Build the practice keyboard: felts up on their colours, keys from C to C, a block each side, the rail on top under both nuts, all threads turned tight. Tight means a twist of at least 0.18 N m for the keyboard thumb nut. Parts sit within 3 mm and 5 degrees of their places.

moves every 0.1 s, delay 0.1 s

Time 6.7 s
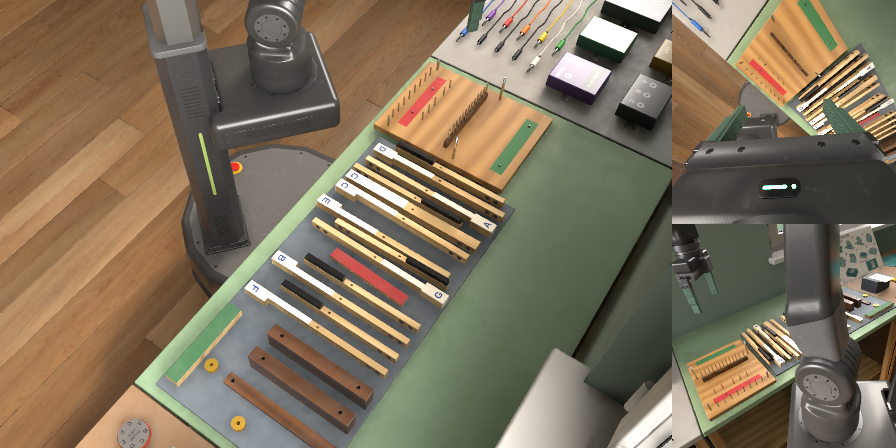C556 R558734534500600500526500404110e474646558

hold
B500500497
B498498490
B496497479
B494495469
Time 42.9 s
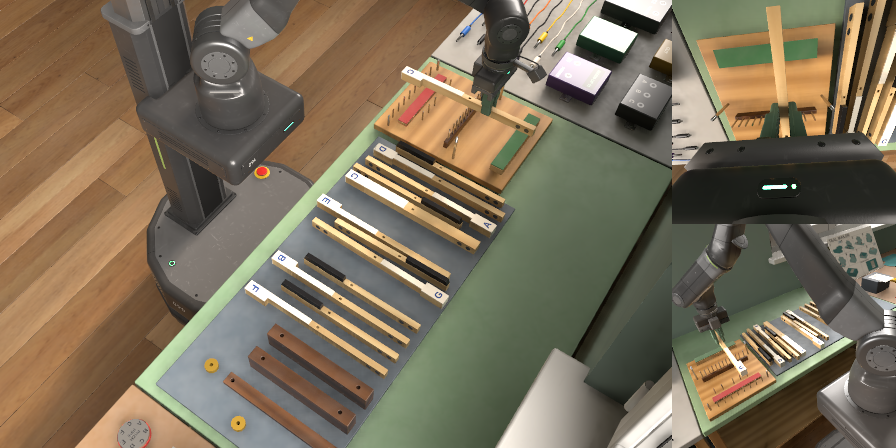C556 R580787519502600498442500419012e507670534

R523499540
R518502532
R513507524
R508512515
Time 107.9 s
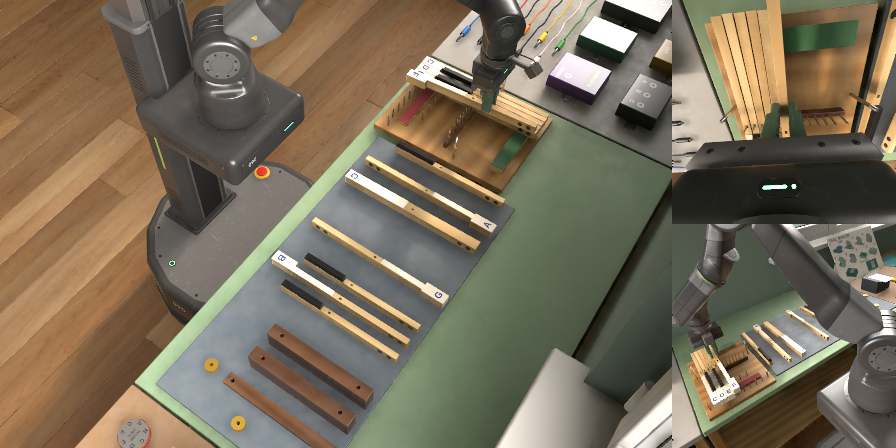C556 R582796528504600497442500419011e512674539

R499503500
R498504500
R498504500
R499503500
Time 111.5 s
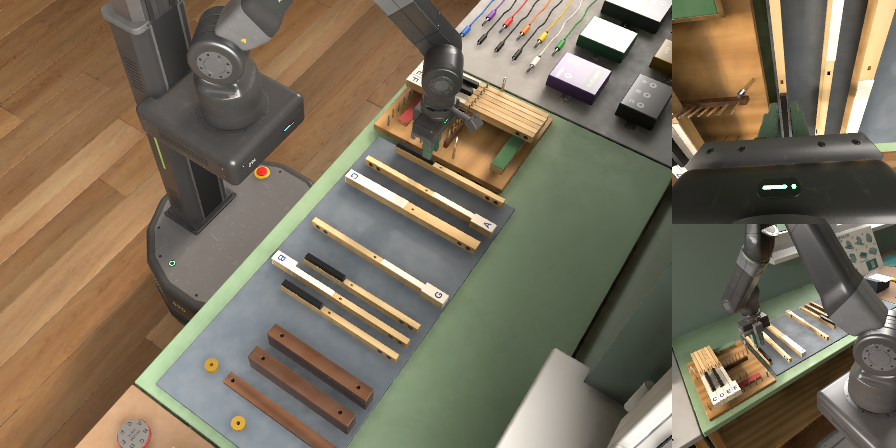C556 R548801499500600500442500418016e501666523

hold
R499500500
R499504500
R499508500
R499509500
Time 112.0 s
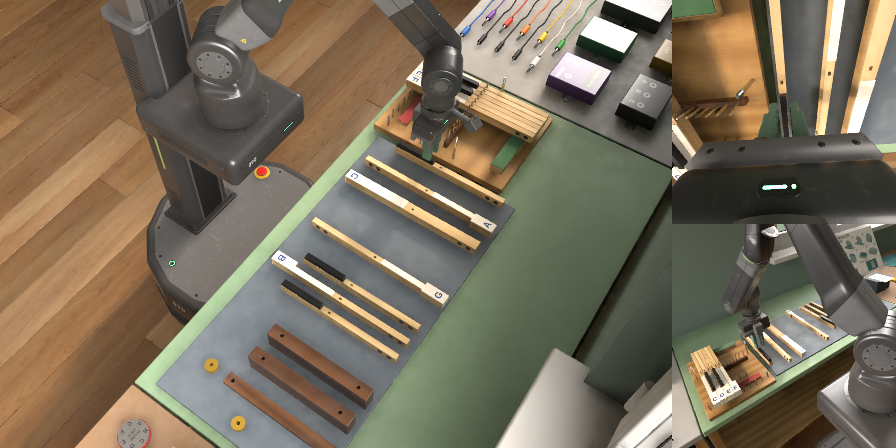C556 R548803499500600500442500418016e502667522

R499509500500501500500
R499508500
R499507500
R499504500
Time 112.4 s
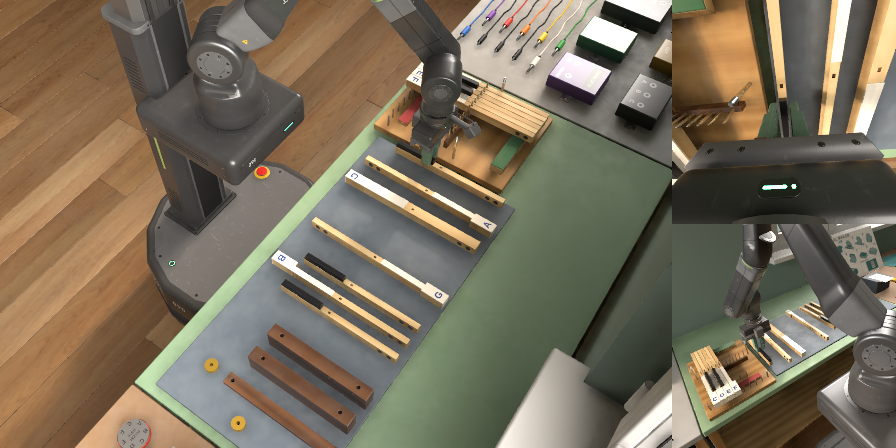C556 R548807499500600500441500419016e505669522

hold
hold
R499499500500500500483
hold
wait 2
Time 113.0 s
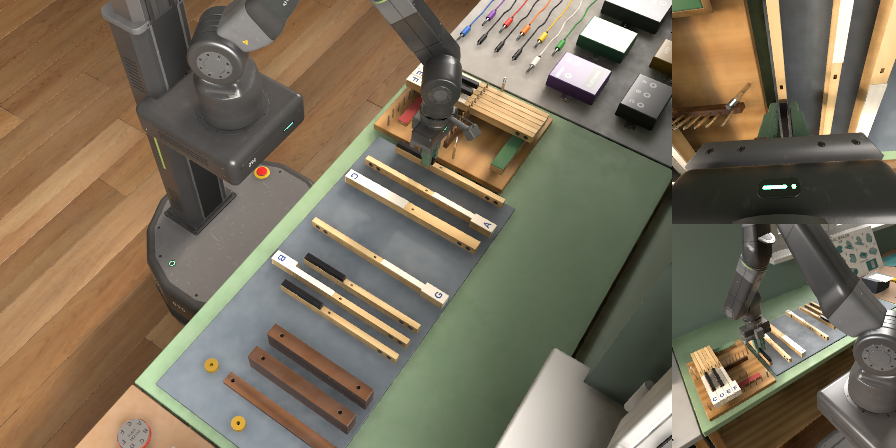C556 R548807499500600500441500419010e505669522

hold
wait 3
R499487500
R499475500
R499467500
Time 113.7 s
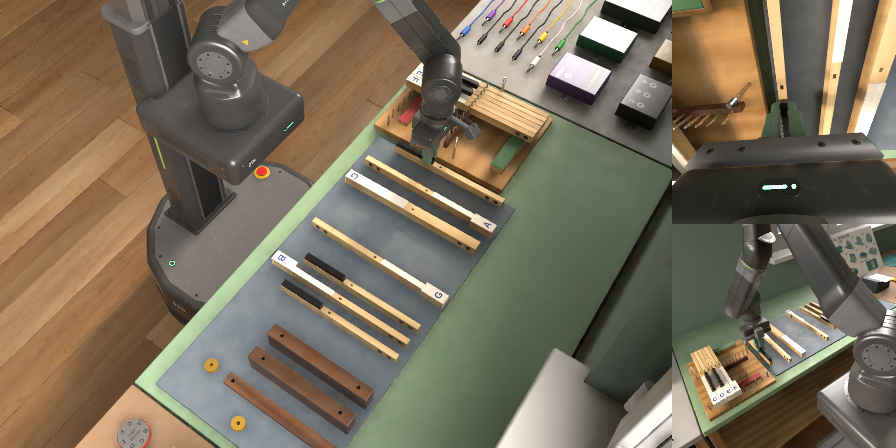C556 R548803499500600500441500419010e501666523

R500465501
R502465505
R504468510
R509476522500499499500
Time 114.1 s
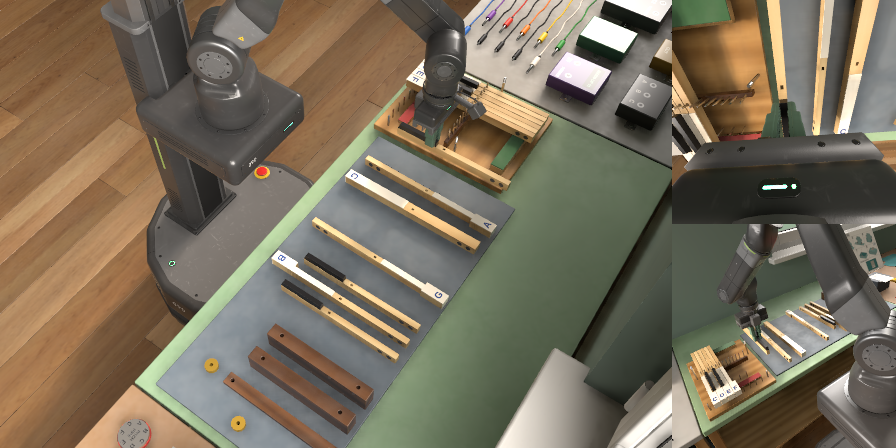C556 R548788501500600500441500419010e491659525

R516485533
R520493540499500499500
R521498543499500499500
R520500543499499498500
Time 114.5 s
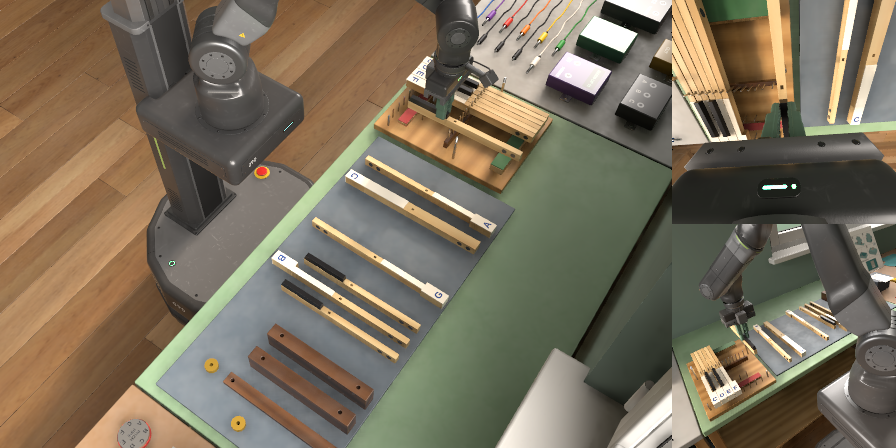C556 R556783516501600499442499419010e492660533

R519500541
R515504533
R511509523500500499500
R506513513
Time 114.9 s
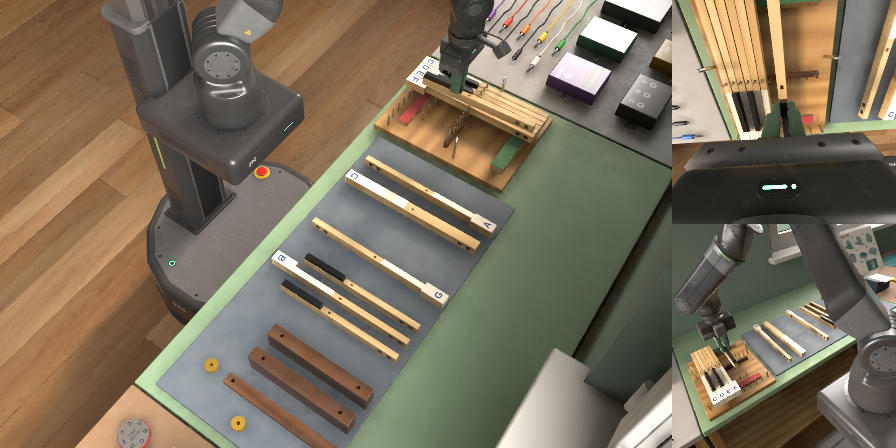C556 R564785532502600498443499418010e496663541

R502515506
R500509502
R499502500
hold
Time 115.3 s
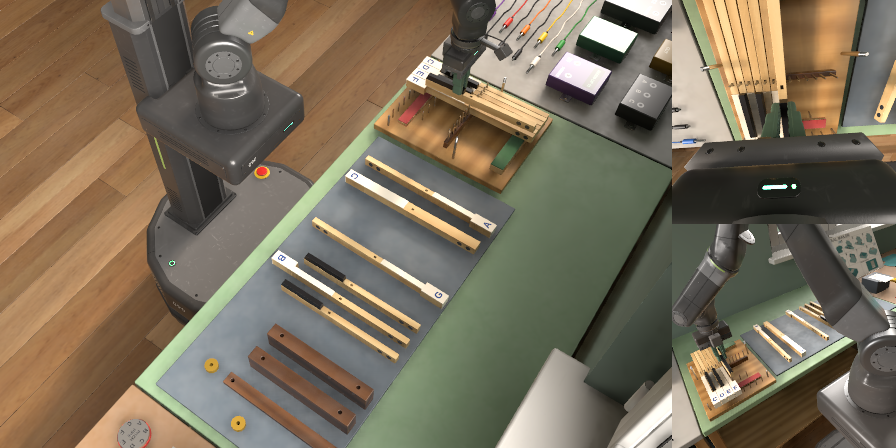C556 R565790535502600498443500418010e499665542

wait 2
R499500500
R499501500
R499503500
R499504500
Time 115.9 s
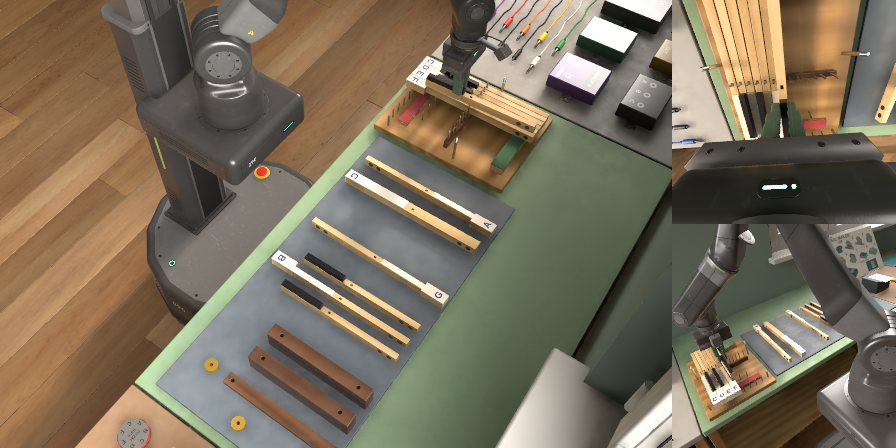C556 R565790535503600498442500418010e500665542

R499504500
R499504499
R499504499
R499505500
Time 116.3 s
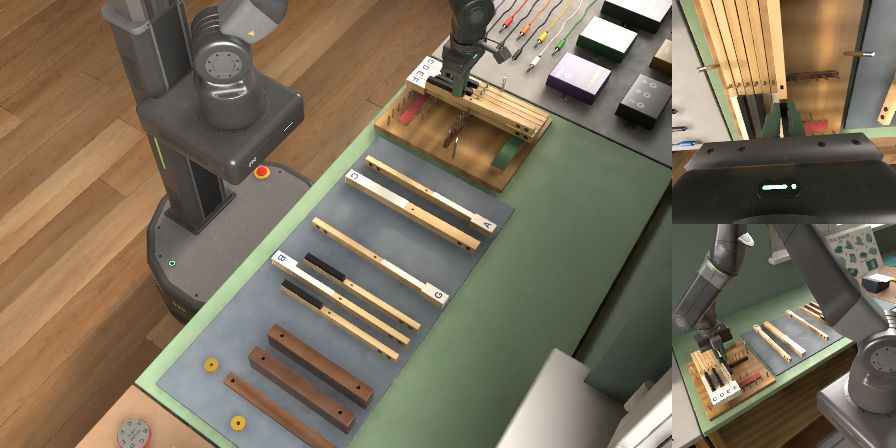C556 R565793535503600498442500418010e501666542

R499505500
R499504500
R499504500
R499504500
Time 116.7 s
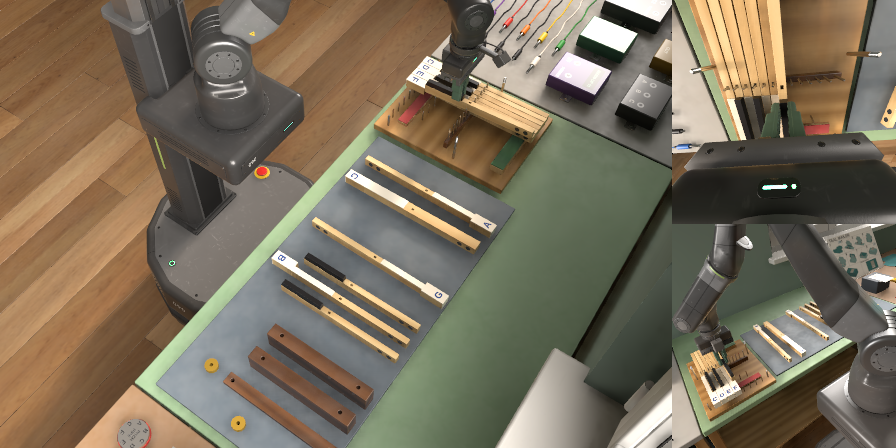C556 R565795535503600498442500418010e503667543

R499504499
R499504499
R499504500
R499504500
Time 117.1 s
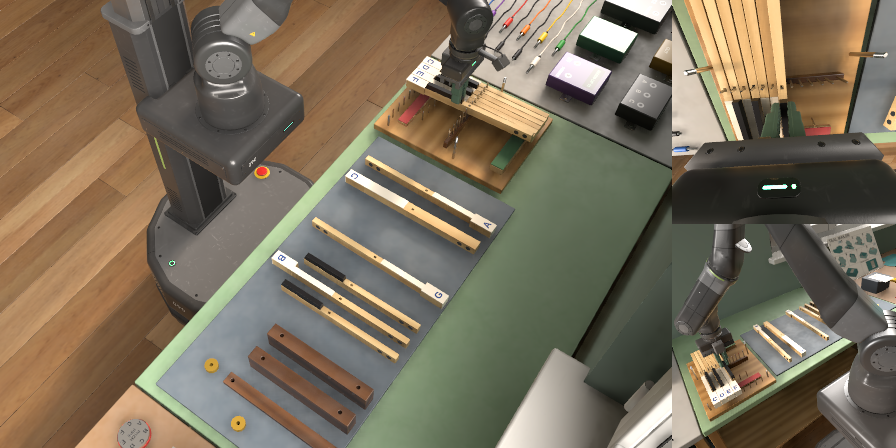C556 R565797535503600498442500418010e504668543

R499504500
R499504500
hold
hold
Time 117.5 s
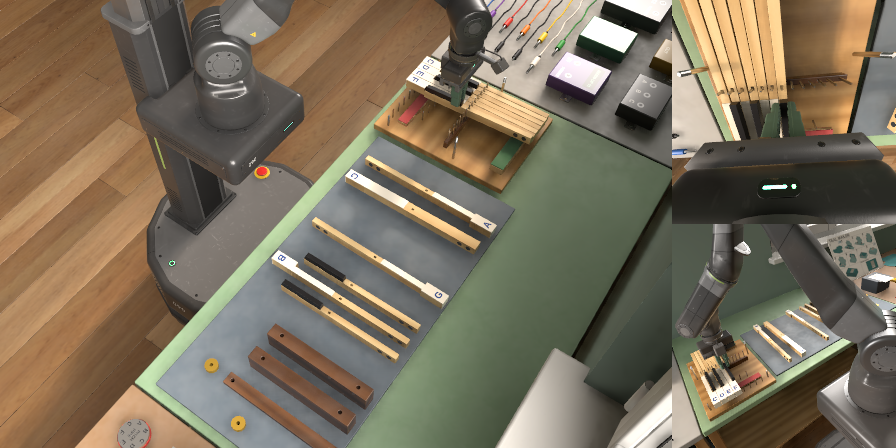C556 R565800535503600498442500418010e505669543

R499499499
hold
R499499500500500500510
R499499500500500500505
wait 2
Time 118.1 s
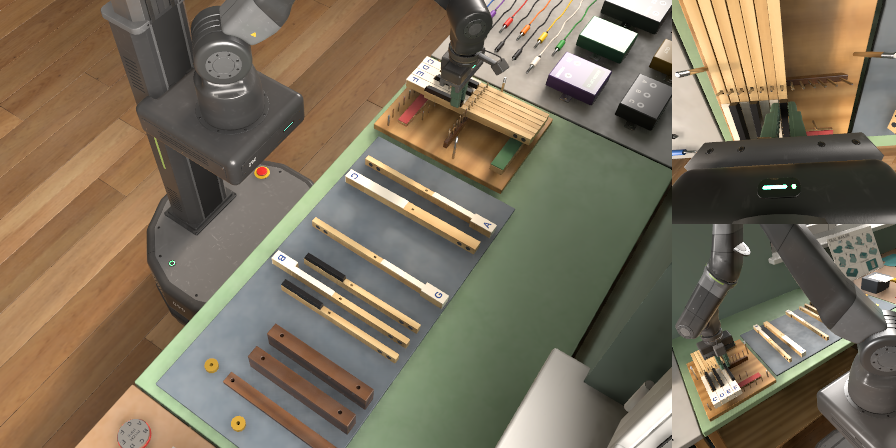C556 R566800535502600498443500418020e506669543

hold
hold
hold
hold
R498487499
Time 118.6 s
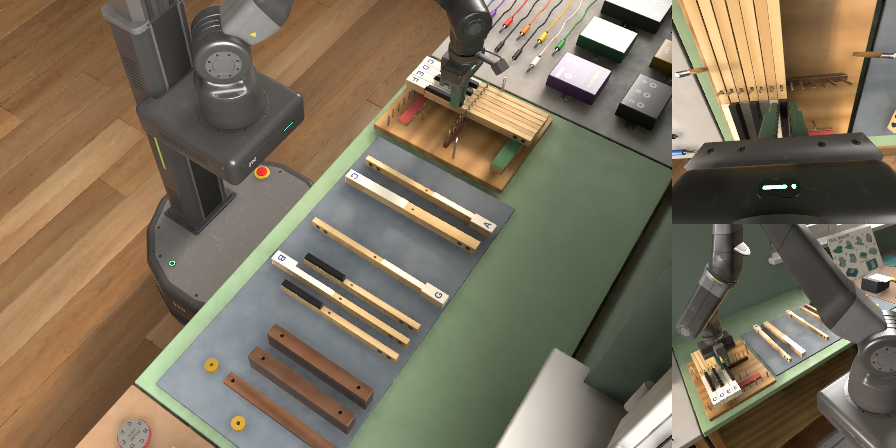C556 R565800535502600498442500418015e506669543

R497475497
R492475488
R485483478500501500507
R478491467
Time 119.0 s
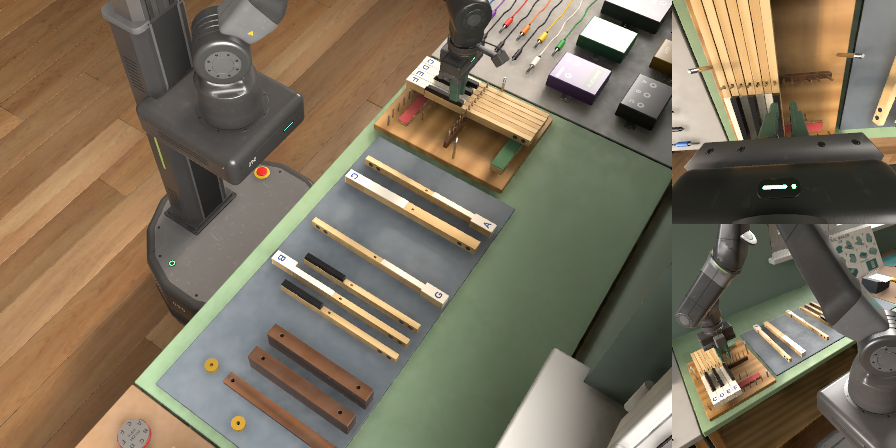C556 R562790530503600498442500419015e498664539

R473497459
R472499455
R471499455501500501500
R471499455
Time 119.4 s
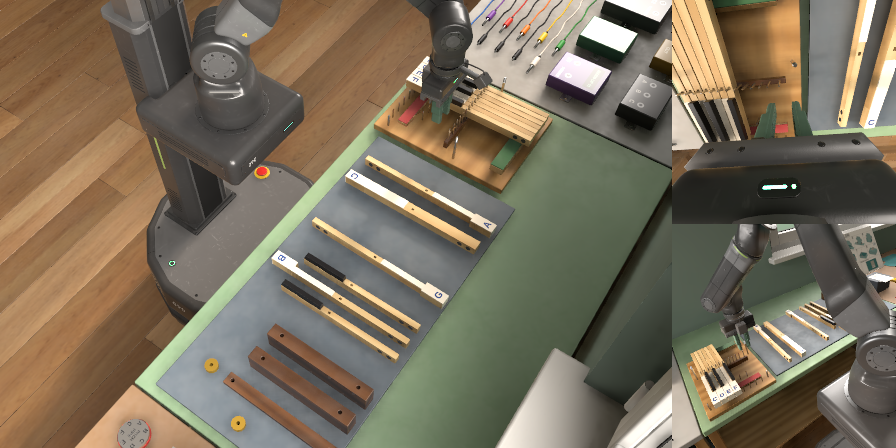C556 R550790511502600499442500419022e492660530

R471500455500501501500
R471499455
R471499455
R471500455
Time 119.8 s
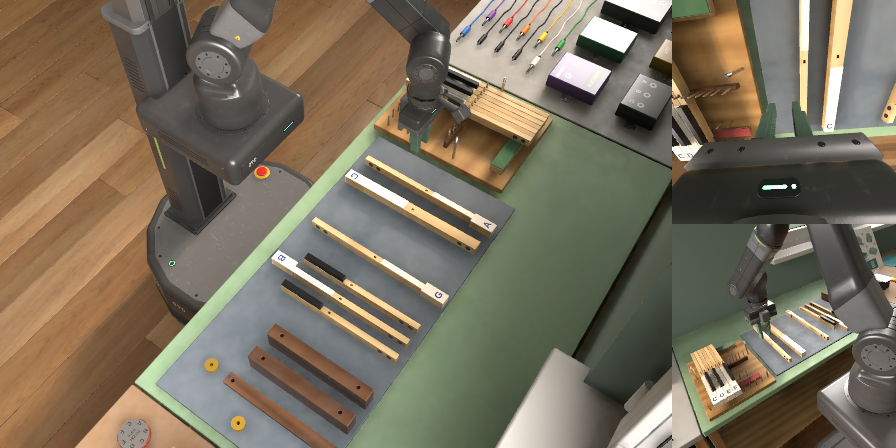C556 R537790490502600500441501419022e487658520

R471500455500501501496
R471499455
R472499455
R472499455
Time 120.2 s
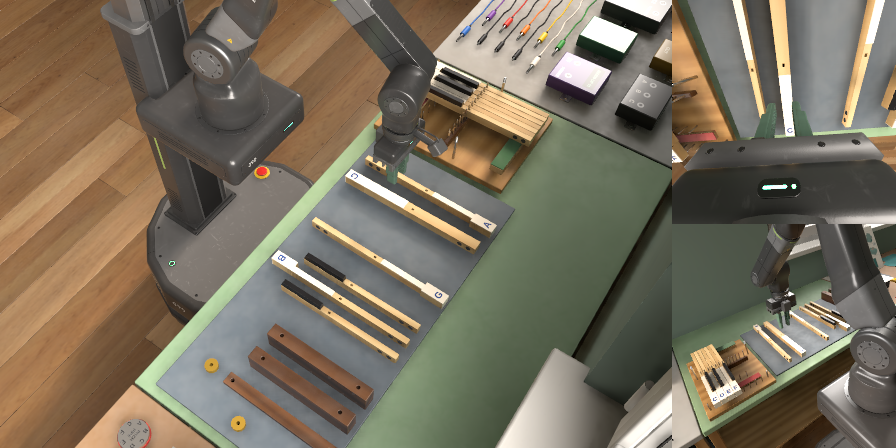C556 R525790470501600500440501420018e483658509

R472499455
R472500457500501501500
R474501460
R480505468499500501500
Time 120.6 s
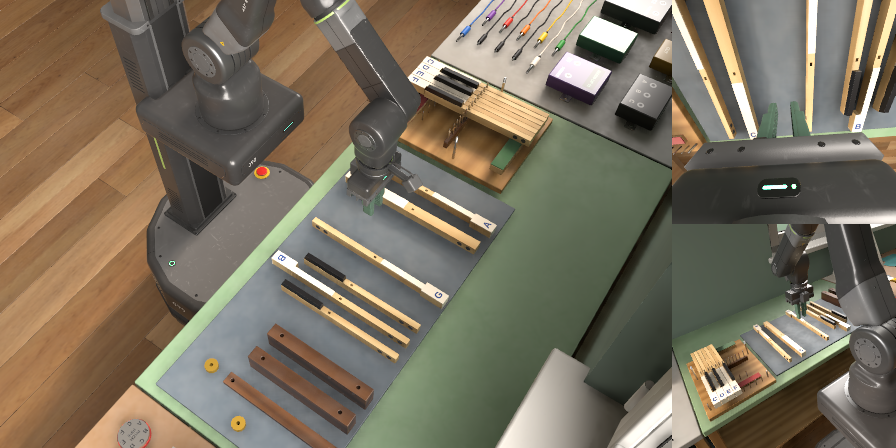C556 R512790451500600501440501420018e479659499

R486511477
R492518487
R496523494
R499522498
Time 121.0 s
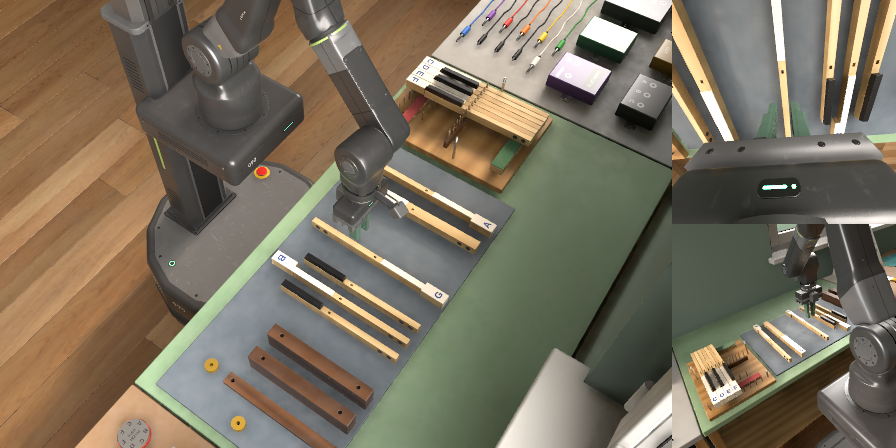C556 R508798444500600500440500420018e482664491

R500519501
R499511502
R499503501
hold
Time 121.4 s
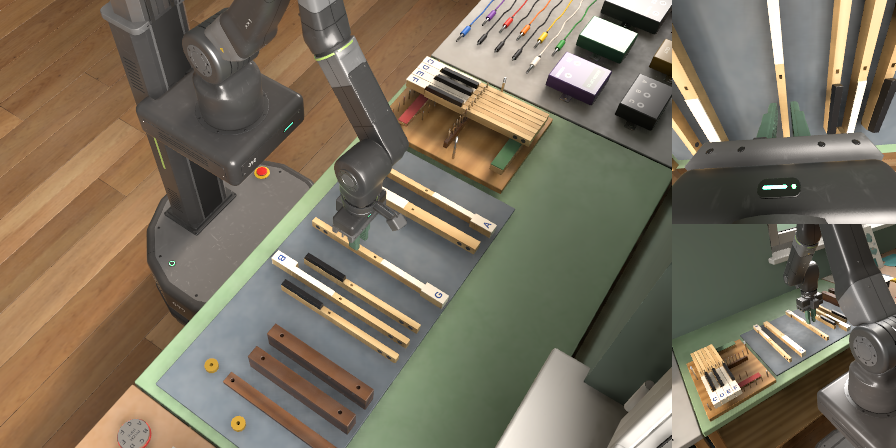C556 R508803444500600500440500420018e485666488

hold
hold
hold
R501499501
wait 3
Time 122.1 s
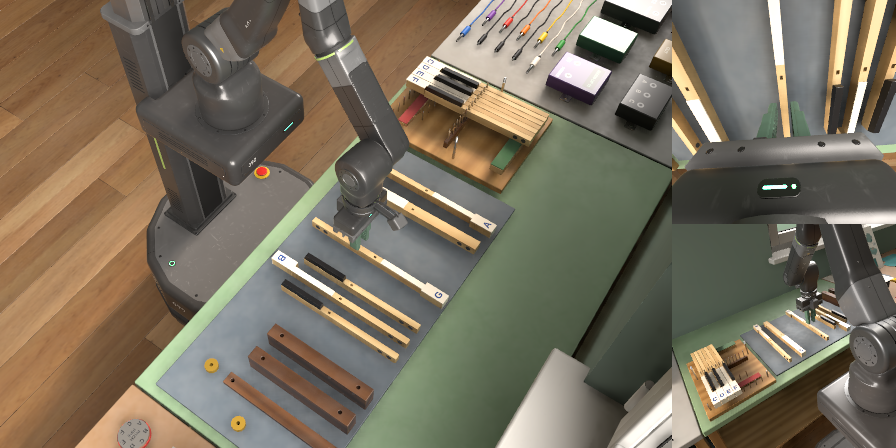C556 R509803444500600500440500420018e485666488

R499505501
R499510501
R499510501
R499508501
R500508501
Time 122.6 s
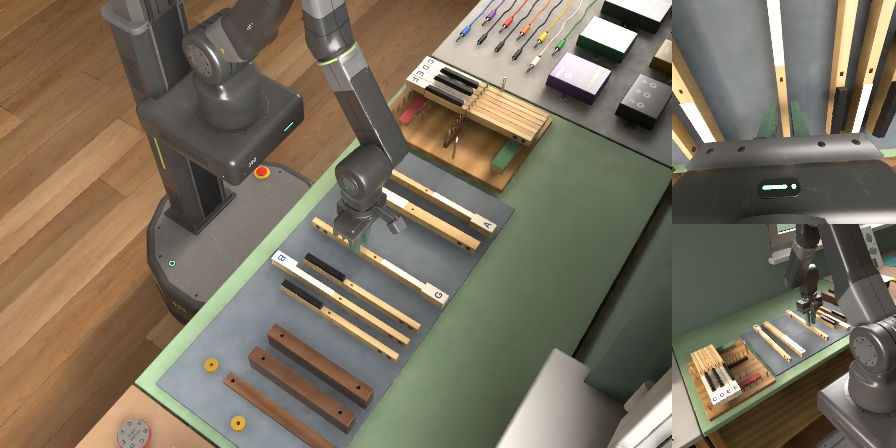C556 R508807444500600500440500420018e488669486

R500507501
hold
R499501501
R499500500500500500482
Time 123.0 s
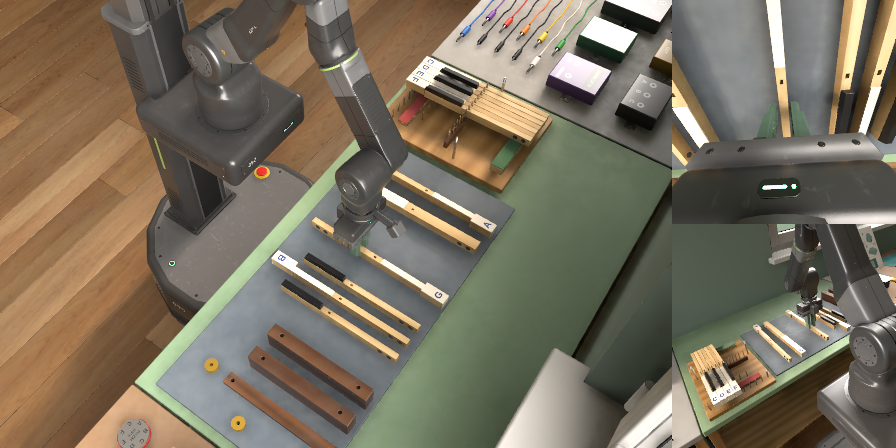C556 R509809444500600500440500420018e489670485

hold
hold
R500499501
hold
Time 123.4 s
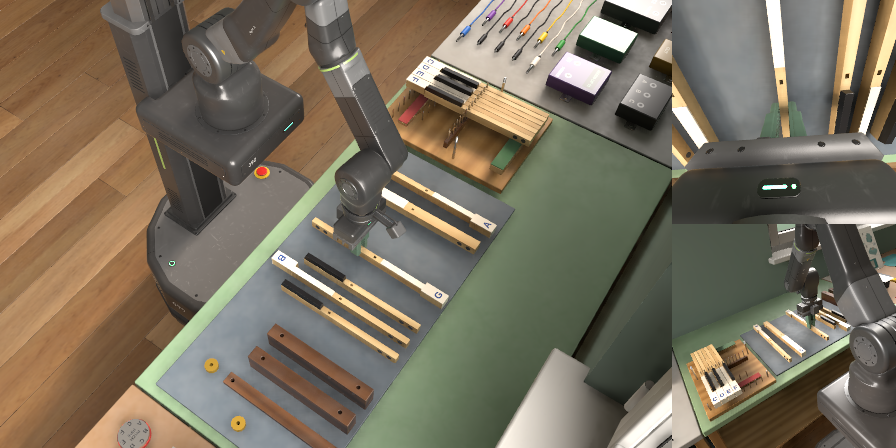C556 R508810444500600500440500420011e489670485

hold
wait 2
R499486501
R499473501
R499466501
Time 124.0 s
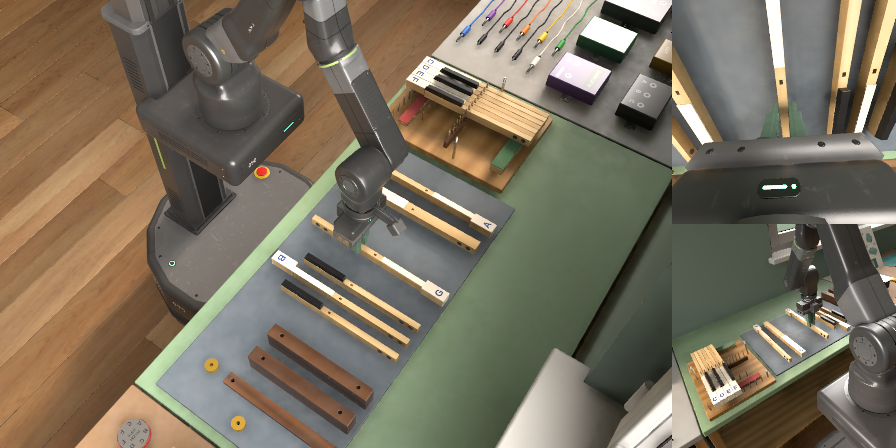C556 R508804444500600500440500420011e486667488

R501464501
R505464505
R509468511500498500500
R511478515500490500500
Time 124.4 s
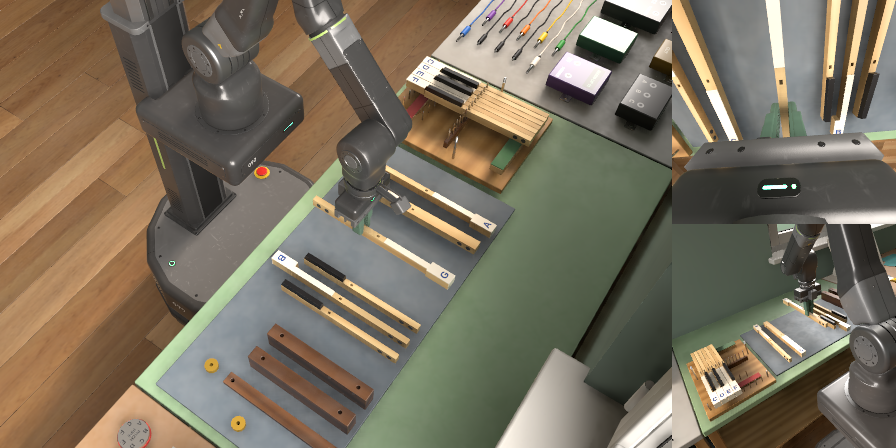C556 R511789447500600500441500419011e478659497

R513488517500481500500
R516495520501474500500
R519498523501469500500
R521499524500468500500
